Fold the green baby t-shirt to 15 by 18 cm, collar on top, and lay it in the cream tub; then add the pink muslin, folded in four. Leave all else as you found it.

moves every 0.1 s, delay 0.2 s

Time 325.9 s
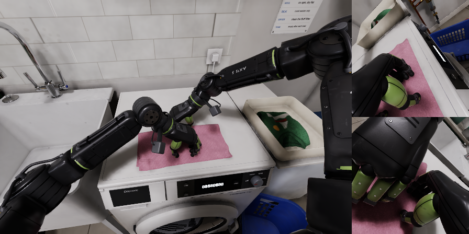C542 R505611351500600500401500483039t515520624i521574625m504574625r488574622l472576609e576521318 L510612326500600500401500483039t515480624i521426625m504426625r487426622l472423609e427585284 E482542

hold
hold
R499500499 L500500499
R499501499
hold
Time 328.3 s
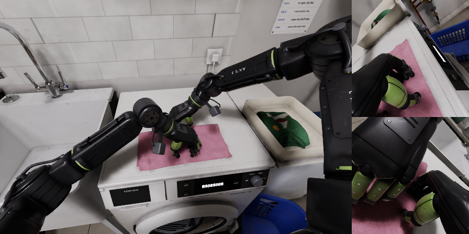C542 R505611352500600500401500483035t515524624i521573625m504573625r488570622l472572609e576521319 L510612326500600500401500483033t515477624i521430625m504428625r487431622l472429609e427586285 E482542

Rt500504499m500498500r500498500l500498500 Lt500497500i500503500m500502500r500503500l501503500
R500502498t499499501i500499500r500497500l500497500 Lt499502501r500503500
R500502498500500499500i500499500m500499500 Lm500501501r500503500l500503500
Rt500501500i500498500m500498500r500498500 Lt499503501i500500501r500503500l500503500
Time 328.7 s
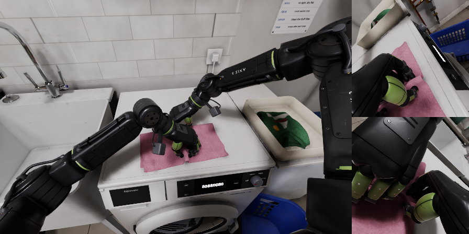C542 R505611352499600500401499483017t516536621i521567624m504569624r488568622l472569609e576522318 L510613326500600500401500483017t516466622i521436624m504432624r487435622l473433609e427586284 E482542

Rt500501500i500499500r500498500l500499500 Lt500503501i500499501
Rl500498500 Lt500501500i500500501m500501500
Rt500505499i500497500m500498500 Lt500495499i500503500m500503500r500501500l500501500
Rr500499500 Lt500494499r500501500l500501500
Rt500505499i500496500m500498500 Lt501491498i500505499m500503500r500502500l500501500
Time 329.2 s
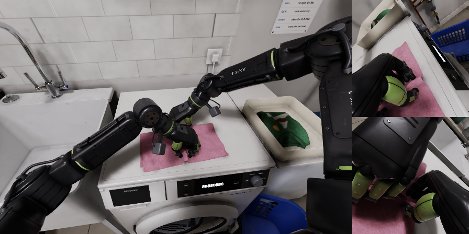C542 R505612352500600500401500483016t516536622i521565624m504567624r488565622l472567609e576522319 L510612326500600500401500483020t515469623i521437625m504433625r487438622l473436609e427586284 E482542

Rt500504499i500496500m500498500r500498500l500498500 Lt501492498i500505499m500503499r500502500l500502500
Rt500504499m500498500 Lt501493498i500505499m500503499r500502500l500503500
Rt500504499m500498500r500498500l500498500 Lm500502500r500502500
Rt500504499i500497499m500498500r500498500l500498500 Li500504499m500502500r500502500l500502500
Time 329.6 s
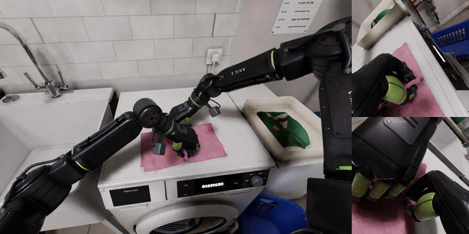C542 R505611352500600500401500483009t516540621i521563624m504565624r488563622l472565609e576522319 L510613326500600500401500483007t516461622i521441624m504437624r487440622l473438609e427586284 E482542

Rt500504499m500498500r500498500 Lt501495499m500502500r500502500
Rt500504499i500496499 Ll500501500
Li499504499m500501500r500502500l500501500
Rm500499500r500499500l500499500 Lt501495498m500502500l500502500
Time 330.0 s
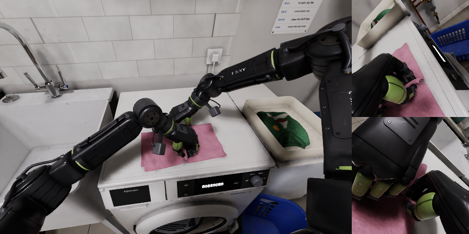C542 R505612352500600500401500483006t516541621i521561624m504563624r488561622l472563609e576522318 L510613326500600500401500483003t516460622i521443624m504440624r487442622l472441609e427586284 E482542

Rt500504499 Lt501494498i500505499
Rm500498500 Li500505499
Rt500505499 Lr500502499
Ri500496500r500499500l501499500 Li500505499m500501500l500501500
Lt501494499
Rt500505498m500498500r500499500l500499500 Lt501494498
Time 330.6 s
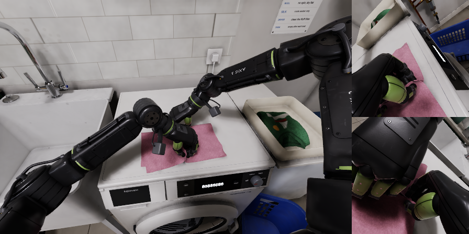C542 R505611352500600500401500483005t516542622i521560624m504562624r488559622l472561609e576522319 L510612326500600500401500483001t515459622i521444624m504442624r487444622l472443609e427586284 E482542

Rt500506498i500495499m500497500r500498500l500498500 Lt501493498i499505498m500502500r500502500l500501500
Li499506498
Ll500501500
R501502499m500497499r500499500l500499500 Lr500502500
R501499499t500507497 L499499499t502492498m500502499l500501500
R500496499 L499496499i500506498
R499492499t500507498i499496499 L500491498
R499487499 L500487498i500507498m500503499r500502500l500501500
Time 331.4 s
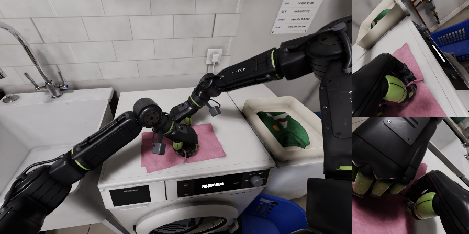C542 R506611352500600500401500483002t516542622i521559624m504560624r488557622l472559609e576521318 L510612326500600500401500483000t515459622i521444625m504443624r487446622l472445609e427586285 E482542

R500485498 L499485498
R500485498i500494498m500498500r500499500l500499500 L499485497t501492497
R499484499t501506498e505498497 L500484498t501491497i499507498l500501500
R499483499r500499500e507500497 L500483499
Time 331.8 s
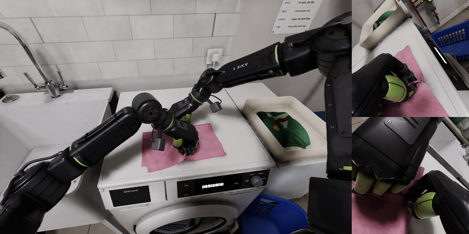C542 R506607351500600500401500483000t516544622i521559625m504559624r488557622l472558609e577518316 L510608326500600500401500483000t515459623i521444625m504443624r487447622l472446609e427584285 E482542

R499481499m500498499r500499500l500499500e505497497 L499481499
R498479499 L499479498i500508497m500503499r500501499
R498477499m500497499 L498478498t502490496
R498477498e503495495 L498477498
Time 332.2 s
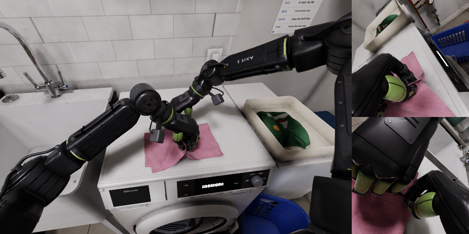C542 R505600351500600500401500483000t516544622i521559625m504559625r488555622l472557609e579517315 L510601326500600500401500483000t515459623i521445625m504444624r487448622l472447609e427580287 E482542

R498476499e505498496 L498476498
R498476499 L498475498
R498474499 L498474498r501501500
R497475499e502496497 L498475498
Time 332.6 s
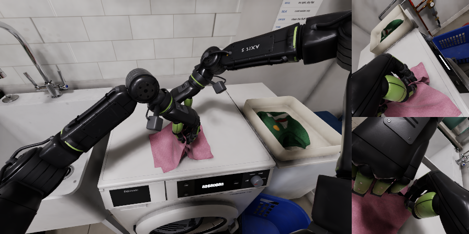C542 R505590351500600500401500483000t516544622i521559625m504558625r488555622l472557609e580514312 L510591325500600500401500483000t515459623i521445625m504444624r487448622l472447609e428574289 E482542

R497475499e504500498 L498476498
R498477499e502498498 L498477498
R498478499 L498478498
R497479498 L498479498
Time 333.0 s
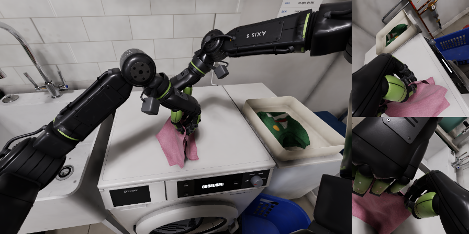C542 R504579351500600500401500483000t516544622i521559625m504558625r488555622l472557609e581511310 L509580325500600500401500483000t515459623i521445625m504444624r488448622l472447609e429568291 E482542

R498481498e500499499 L497481498
R498483499e502504501 L498483498
R499486499 L499486498
R499490499 L499489498
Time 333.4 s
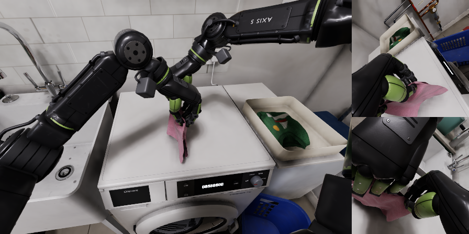C542 R503571351500600500401500483000t516544622i521559625m504558625r488555622l472557609e582509309 L508572325500600500401500483000t515459623i521445625m504444624r488449622l472447609e429562292 E482542

R498493499
hold
hold
hold
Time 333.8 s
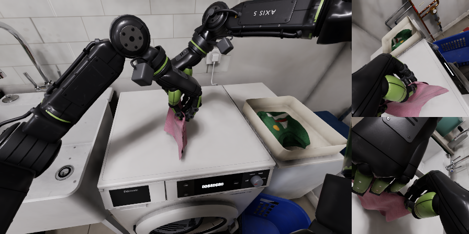C542 R503566351500600500401500483000t516544622i521559625m504558625r488555622l472557609e581509308 L508567325499600500401500483000t515459623i521445625m504444624r488448622l472447609e430559292 E482542

hold
hold
hold
hold
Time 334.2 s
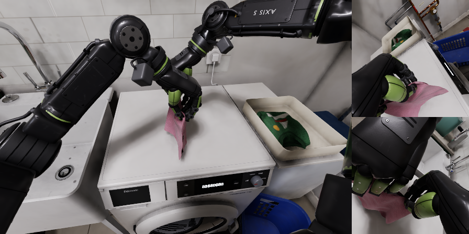C542 R503566351500600500401500483000t516544622i521559625m504558625r488555622l472557609e582509308 L508567325500600500401500483000t515459623i521445625m504444624r488448622l472447609e430559292 E482542

hold
hold
hold
hold
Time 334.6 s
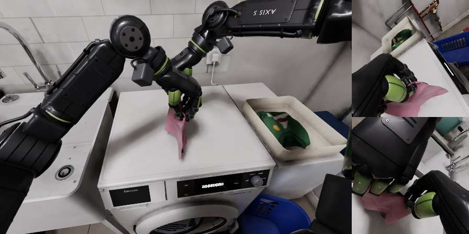C542 R503566351500600500401500483000t516544622i521559625m504558625r488555622l472557609e582509308 L508567325500600500401500483000t515459623i521445625m504444624r488448622l472447609e430559292 E482542

hold
hold
R501501499 L501500499e499497500
R504503500 L503502499e498494500
R506504500i499493498 L505504499e498494500
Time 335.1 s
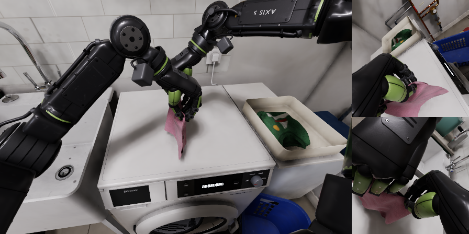C542 R503566351500600500401500483000t516544622i521559625m504558625r488555622l472557609e582509308 L508567325500600500401500483000t515459623i521445625m504444624r488448622l472447609e430559292 E482542

R507505500 L507505499501500500500e499495500
R508506500r500499500 L508506500e501498500
R508506500t500507497l500499500 L509506500e504498501
R509507500 L510507500501500500500e504498501
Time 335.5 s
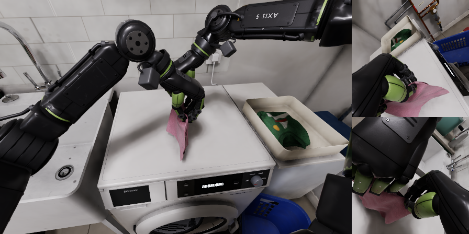C542 R506568351500600500401500483000t516544622i521558625m504558625r488555622l472557609e584510308 L510569326499600500401499483000t515459623i521445625m504444624r488448622l472447609e429557292 E482542

R509508501 L510507500e502498500
R510508501 L510507500e503494501
R511508501 L511508500501500500500e500490500
R512508501 L511508500e502491501
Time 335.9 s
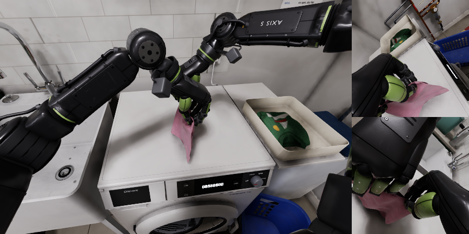C542 R510572352500600500401500483000t516543622i520558625m504558625r488554622l472556609e586512308 L515573326499600502401499483000t515459623i521445625m504444624r488448622l472447609e431556293 E482542

R512507501 L512508500501500499500e505491501
R512509501 L513509500e505489501
R513509501500500500500 L514509501501500500500e508488501
R514509501 L514509501502500500500e508490501
